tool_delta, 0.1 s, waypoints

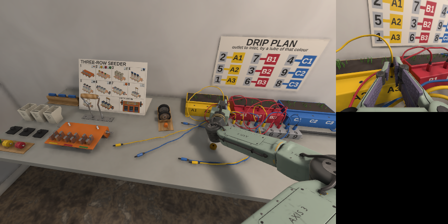R 296 455 654, 40 6 91, 92 -2 -40, 11. Base. Head 9 38. Camera 550, 0 62 79, 100 0 0

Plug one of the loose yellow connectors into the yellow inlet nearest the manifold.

R480500501499500500489 B500500500 E501500
